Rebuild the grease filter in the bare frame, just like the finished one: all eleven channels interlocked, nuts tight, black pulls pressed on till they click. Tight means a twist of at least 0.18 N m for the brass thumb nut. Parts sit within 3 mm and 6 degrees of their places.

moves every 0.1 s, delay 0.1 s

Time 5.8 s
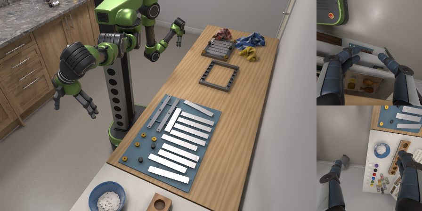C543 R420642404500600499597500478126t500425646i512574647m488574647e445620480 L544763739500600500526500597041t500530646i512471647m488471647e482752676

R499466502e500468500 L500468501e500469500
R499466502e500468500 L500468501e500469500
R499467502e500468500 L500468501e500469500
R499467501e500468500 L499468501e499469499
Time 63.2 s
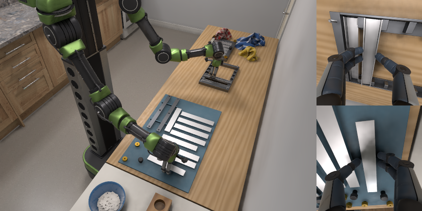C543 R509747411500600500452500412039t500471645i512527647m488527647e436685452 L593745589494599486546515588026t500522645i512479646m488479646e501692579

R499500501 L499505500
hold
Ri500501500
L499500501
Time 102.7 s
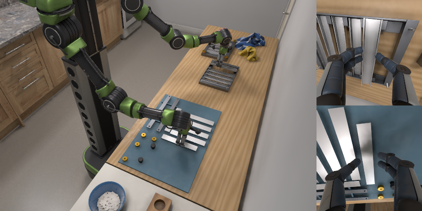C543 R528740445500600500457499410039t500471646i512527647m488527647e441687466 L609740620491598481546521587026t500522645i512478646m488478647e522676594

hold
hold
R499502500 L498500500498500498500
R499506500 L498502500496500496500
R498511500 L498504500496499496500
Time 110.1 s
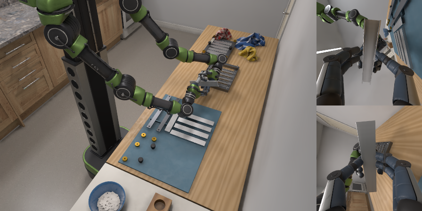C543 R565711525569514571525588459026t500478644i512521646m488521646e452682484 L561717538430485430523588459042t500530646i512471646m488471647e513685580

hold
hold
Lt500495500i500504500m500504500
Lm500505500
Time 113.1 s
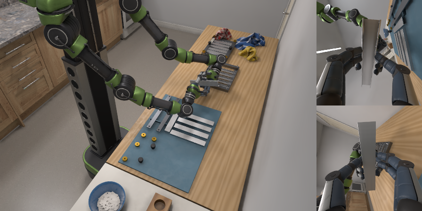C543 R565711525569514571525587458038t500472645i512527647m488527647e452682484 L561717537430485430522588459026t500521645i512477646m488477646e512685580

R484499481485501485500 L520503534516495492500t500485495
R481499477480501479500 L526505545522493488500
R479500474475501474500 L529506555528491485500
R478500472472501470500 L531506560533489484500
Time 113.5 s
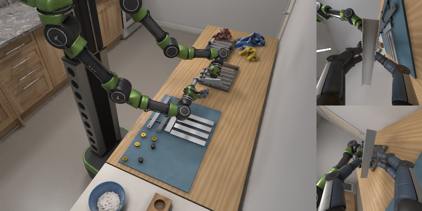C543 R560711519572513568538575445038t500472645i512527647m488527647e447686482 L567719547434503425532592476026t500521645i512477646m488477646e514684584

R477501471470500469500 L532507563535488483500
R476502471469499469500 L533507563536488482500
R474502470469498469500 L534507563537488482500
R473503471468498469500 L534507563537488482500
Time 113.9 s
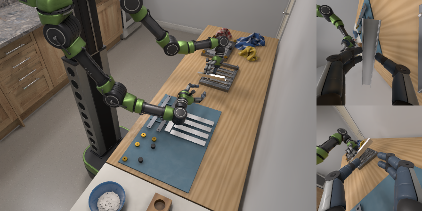C543 R554711510576510564557538427038t500472645i512527647m488527647e440690479 L578723567447542426548586514026t500521645i512477646m488477646e514684589

R471504470468497470500 L533507563537488482500
R471505469467496471500 L533507562537488482500
R469506468467495472500 L533506562537488482500
R468507468466494473500 L533504561537488482500
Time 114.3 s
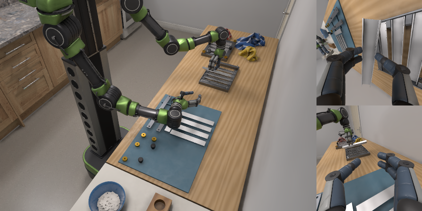C543 R545713501577507564564492424038t500472645i512527647m488527647e432694477 L589726587467576443558563551026t500521645i512477646m488477646e513684590

R466508467465494474500 L533503561537489482500
R465509466464493475500 L533504560537489482500
R463509464464492476500 L533506560537489482500
R461510463463491478500 L532510559537489482500
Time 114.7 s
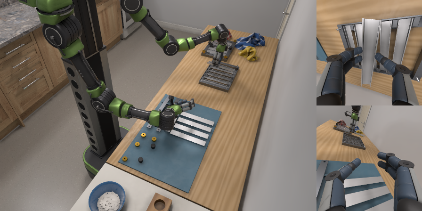C543 R535715490575510565560447439038t500472645i512527647m488527647e425697476 L600729606489596474558527576026t500521645i512477646m488477646e513684590

R459511461462490480500 L530515554534489483500
R458511460461489482500 L527520547531491485500
R455511457461488485500 L521523536524493488500
R453511456460488487500 L514523525517496491500
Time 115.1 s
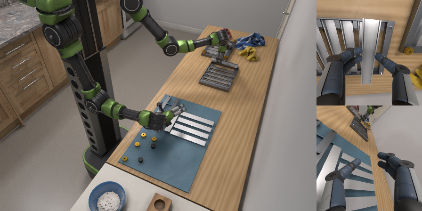C543 R523719478571521567549417474038t500472645i512527647m488527647e417699476 L610734624506599509550489586026t500521645i512477646m488477646e513684589

R449510453459487490500 L508519514510498494500
R446509451459487492500 L503514506
R442507450459486496500 Lt500486496i500513496m500514496
R440506449460486499500
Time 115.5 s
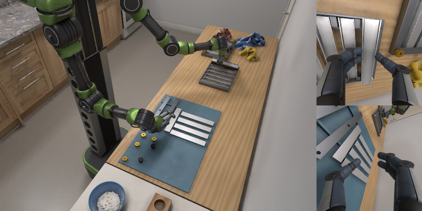C543 R508723464566541563539410518038t500472645i512527647m488527647e408701478 L614740630511597520547477585026t500521645i512477646m488477646e514684588

R438504450462486503500
R436503451463487506500
R434502453465488509500
R432501455467489511500
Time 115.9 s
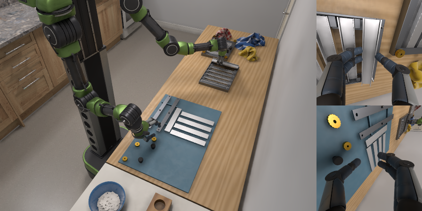C543 R489725448556566550536427558038t500472645i512527647m488527647e401702482 L614740630512597521547476585027t500521645i512478646m488478646e514684588

R430500457470490514500
R428499461472491516500
R427497464474492518500
R426494467476493520500
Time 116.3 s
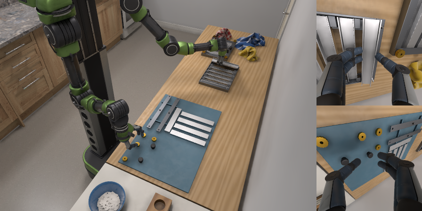C543 R464726433538588528536458583038t500472645i512527647m488527647e393703488 L614740630512597521547476585027t500521645i512478646m488478646e514684588

R425491472479494521500
R425488476481495522500
R429486481484497521500
R436486485486498520500
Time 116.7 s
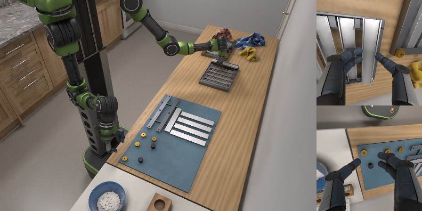C543 R443723425519598511538482591038t500472645i512527647m488527647e389702493 L614740630512597521547476585027t500521645i512478646m488478646e514684588

R450488490490499516500
R464491493493499512500
R479495496
hold
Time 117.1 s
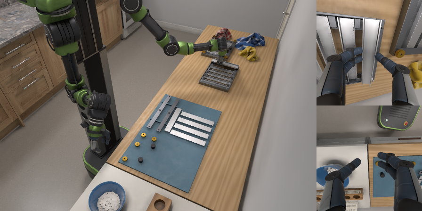C543 R428720421502600501538499593038t500472645i512527647m488527647e386702498 L614740630512597521547476585027t500521645i512478646m488478646e514683588

hold
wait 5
R499501499
hold
hold
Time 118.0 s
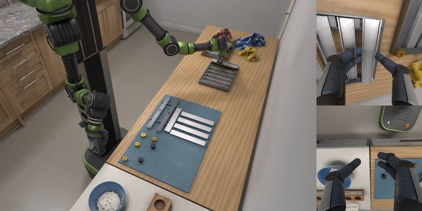C543 R426719421500600500538500593038t500472645i512527647m488527647e385702499 L614740630512597521547476585027t500521645i512478646m488478646e514683588

hold
L499501499499499497500
L499503498498499495500
L499505498498499495500
L499506499498500495500
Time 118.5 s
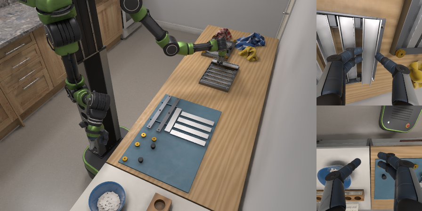C543 R427720421500600500538500593038t500472645i512527647m488527647e385702499 L614741629514597520546476586027t500521645i512478646m488478646e513684588

L498505500
R499500500
L497501501500500500500
L497501500
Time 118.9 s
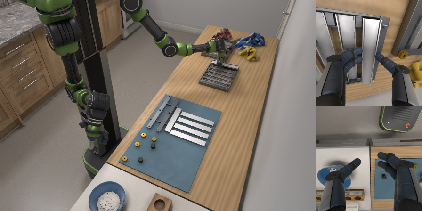C543 R426720421500600500538500593038t500472645i512527647m488527647e385702499 L614743629517597518545476586027t500521645i512478646m488478646e511685588

L498501500501500502500
L499501499501500503500
L499501499501500503500
L499501499500500503500
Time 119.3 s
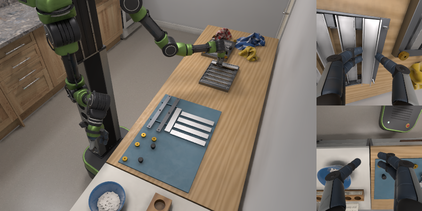C543 R427720421500600500538500593038t500472645i512527647m488527647e385702499 L613744629516597519545476586027t500521645i512478646m488478646e512685588

L499501499497500503500
L499501500495500503500
L499500501494500503500
L499499501495500503500t500489496i500509497m500510497
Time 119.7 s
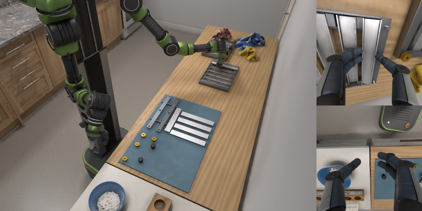C543 R427720421500600500538500593038t500472645i512527647m488527647e385702499 L614745629512598517546479586027t500521645i512478646m488478646e514683589

Lt500496499i500503499m500503499
Lt500501500i500499500m500499500
Lt500502500i500498500m500498500
Lt500503500i500497500m500497500
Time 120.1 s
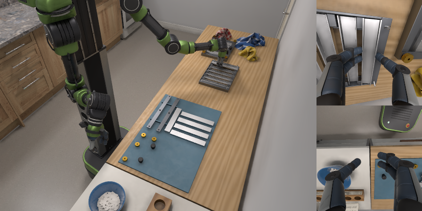C543 R427720421500600500538500593038t500472645i512527647m488527647e385702499 L614744629510599513546484587028t500522645i512477646m488477647e516682590

hold
Lt500502500m500499500
Lt500502500i500501500
hold
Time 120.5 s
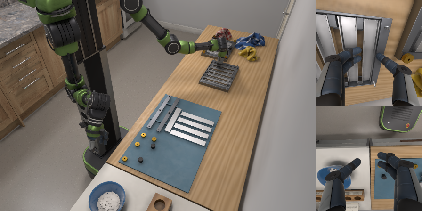C543 R427720421500600500538500593038t500472645i512527647m488527647e385702499 L613745629510599513546484587034t500525645i512474646m488474647e516682590

hold
R499498500 L499497500t500501500
R499492500e500492500 L499491500e501492500
R498483500e500483500 L499482500t500501500e501483500
R498473500e501475499 L499472500i500499500e500475500
R498466500e502472497 L499465500e500472500
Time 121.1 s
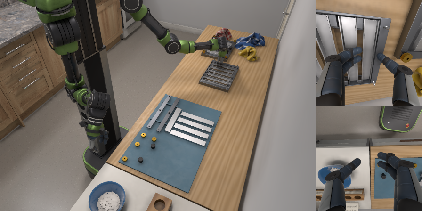C543 R427718421500600500538500593038t500472645i512527647m488527647e386700498 L614743629510599513546484587034t500526645i512475646m488474647e516680590

R498467500e502472498 L498466500e500471500
R499469499e501472498 L498467500e500471500
R499470499e501471499 L498469499e500471500
R499471499e500471499 L499470499e501470500
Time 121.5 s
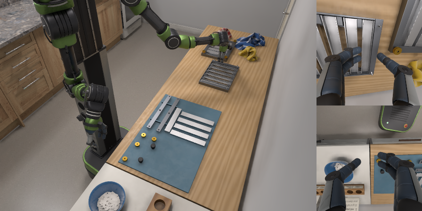C543 R426708421500600500538500593038t500472645i512527647m488527647e386692498 L614733629510599513546484587035t500527645i512474646m488474647e516672590

R499472500e500471500 L499471499e501470500
R498477500e498471502 L499476500e502470500
Re498478503 Le501478500
R498493500 L498491500
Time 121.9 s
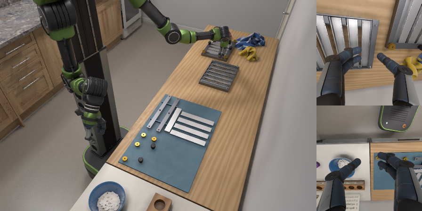C543 R427699421500600500538500593038t500472645i512527647m488527647e386682498 L614724629510599513546484587035t500527645i512474646m488474647e516662590

hold
L499497500
hold
hold
hold
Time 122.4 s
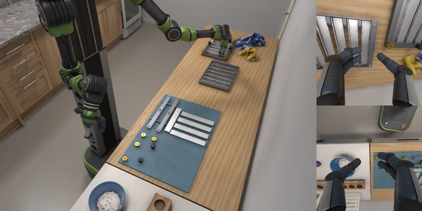C543 R427697421500600500538500593038t500472645i512527647m488527647e385679499 L614722629510599513546484587035t500527645i512474646m488474647e516659590

L496498495499500499500t500502500i500498500m500498500
L492499488
L486501474499500500500
L479502461499500501500
L473503447498499501500
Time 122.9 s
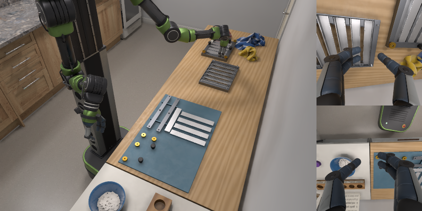C543 R427697421500600500538500593038t500472645i512527647m488527647e385679499 L612722626510599512546484587039t500529645i512473646m488473647e513661588

L467504437
L464505432498499502500
L463505429498500502500
L463505429498500502500
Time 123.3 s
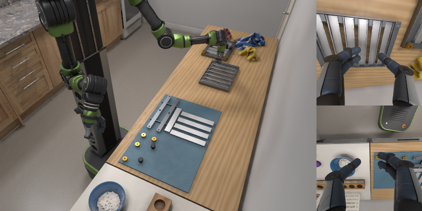C543 R427697421500600500538500593038t500472645i512527647m488527647e385679499 L604724609509599511546486588039t500529645i512472646m488472647e504668581

L463506428497499502500
L463506429
L463505428497499502500
L463504428
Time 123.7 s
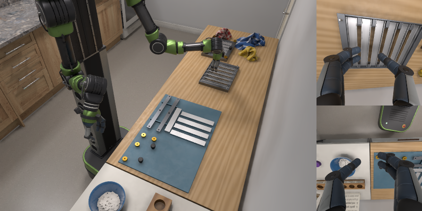C543 R426697421500600500538500593038t500472645i512527647m488527647e385679499 L592726586508599509545489588039t500529645i512472646m488472647e494673574

L463504428498500502500
L463503428498500502500
L463502429497500502500
L463500429497499502500
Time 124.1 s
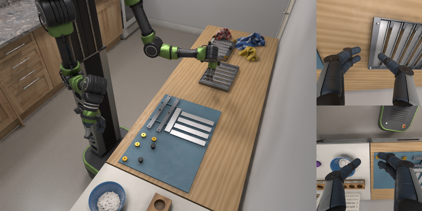C543 R426697421500600500538500593038t500472645i512527647m488527647e385679499 L581727564506600507545491589039t500529645i512472646m488472647e487675569

L463500429497499502500
L463500428498499502500
L463500428498500502500
L463501428497500502500
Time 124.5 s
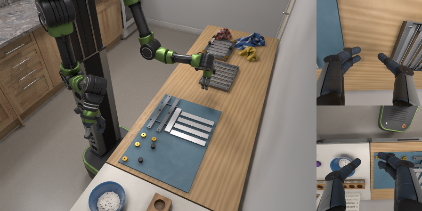C543 R426697421500600500538500593038t500472645i512527647m488527647e385679499 L570728542505600505545494589039t500529645i512472646m488472647e483676564

L463503429497499502500
L463506429497499503500
L464510430
L467514435498500502500
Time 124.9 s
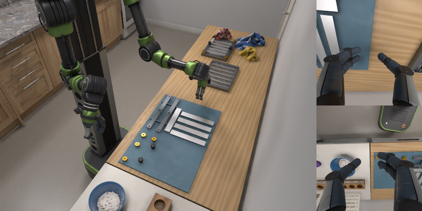C543 R426697421500600500538500593038t500472645i512527647m488527647e385679499 L559729519503600502544497590039t500529645i512472646m488472647e483674557

L471518442498500502500
L476521456
L483521469
L490518483
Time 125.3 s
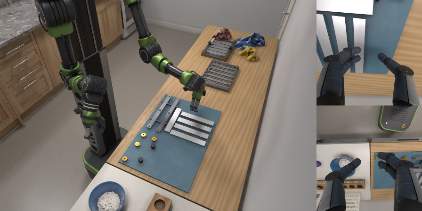C543 R426697420500600500538500593038t500472645i512527647m488527647e385679499 L550734500501600501544499590039t500529645i512472646m488472647e484671548

L495513492
L498508498
L499504500499500500500
hold
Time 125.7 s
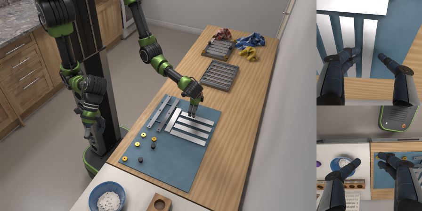C543 R426697421500600500538500593038t500472645i512527647m488527647e385679499 L547739495500600501544499590039t500529645i512472646m488472647e485670545

hold
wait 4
L500499502
hold
hold
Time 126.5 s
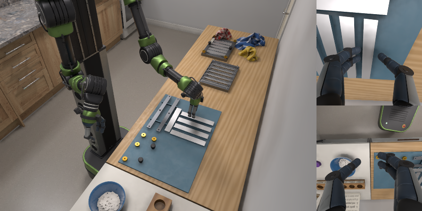C543 R426697421500600500538500593038t500472645i512527647m488527647e385679499 L547739495500600500544500590039t500529645i512472646m488472647e485670545

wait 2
L500503502
L500507502
L499512502
L499515502
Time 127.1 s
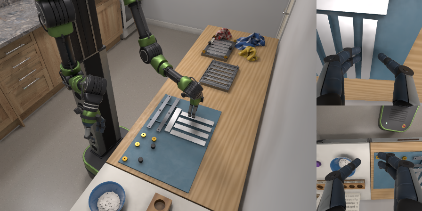C543 R426697421500600500538500593038t500472645i512527647m488527647e385679499 L547740496500600500544500590039t500529645i512472646m488472647e485670546

L499513502
L499510502
L500506502
L500503503
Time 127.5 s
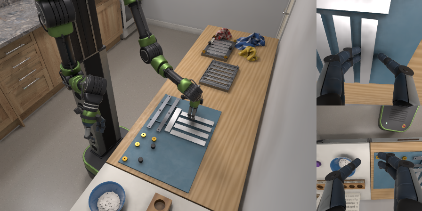C543 R426697421500600500538500593038t500472645i512527647m488527647e385679499 L547744496500600500544500590039t500529645i512472646m488472647e485670545

L501501503
hold
L500501501
L499502499
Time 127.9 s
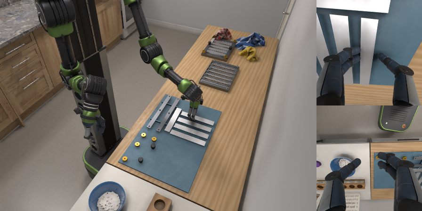C543 R426697421500600500538500593038t500472645i512527647m488527647e385679499 L548745497500600500544500590039t500529645i512472646m488472647e485670545

L498503498
L498504498
L498504499
hold
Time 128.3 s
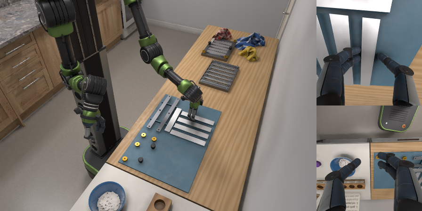C543 R426697421500600500538500593038t500472645i512527647m488527647e385679499 L547746496500600500544500590039t500529645i512472646m488472647e485670545

L499502501
hold
Lt500496500i500503500m500504500
Li500504500m500505500
Lt500496500
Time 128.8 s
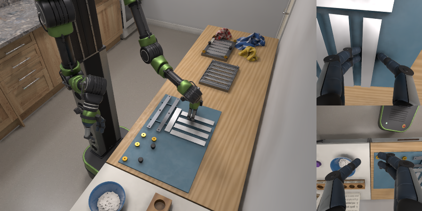C543 R426697421500600500538500593038t500472645i512527647m488527647e385679499 L547747496500600500544500590038t500528645i512473646m488473647e486670544

Lt500496500i500504500m500505500
Lt500496500i500504500m500505500
Lt500496500i500504500m500505500
Lt500498500i500501500m500502500
Lt500492497i500505498m500506498
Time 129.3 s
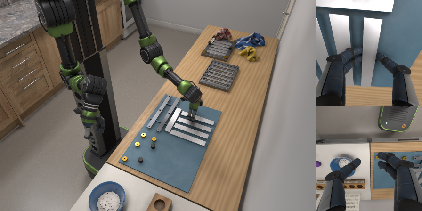C543 R426697421500600500538500593038t500472645i512527647m488527647e385679499 L547747496500600500544500590029t500524646i512477647m488477647e486670544

Lt500486495i500510497m500511497
Lt500484494i500511497m500512496
Li500512497m500513496
hold
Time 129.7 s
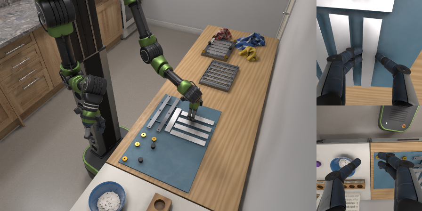C543 R426697421500600500538500593038t500472645i512527647m488527647e385679499 L547747496500600500544500590027t500522645i512478646m488478646e486670544

hold
L499499501i500512496
L499496501
L500491502
L501484503
L504476509
L507470517
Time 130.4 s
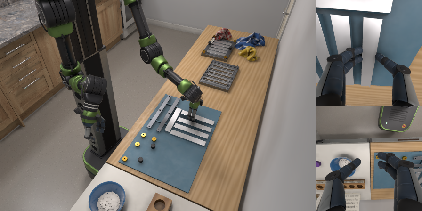C543 R426697421500600500538500593038t500472645i512527647m488527647e385679499 L547745496500600500544500590027t500522645i512478646m488478646e485670545

L514467530
L520467543
L526470555
L530475563500501500500
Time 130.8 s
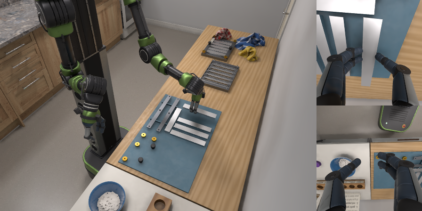C543 R426697420500600500538500593038t500472645i512527647m488527647e385679499 L551736503500600500544500590026t500522645i512478646m488478646e484672550

L532480567
L533486570
L533490571
L533495572
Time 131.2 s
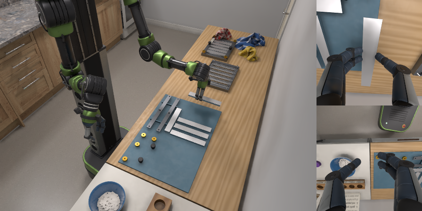C543 R426697421500600500538500593038t500472645i512527647m488527647e385679499 L561729523500600499545501589026t500522645i512478646m488478646e483675559

L534497572500501500500
L534500572
L534503572
L533505571
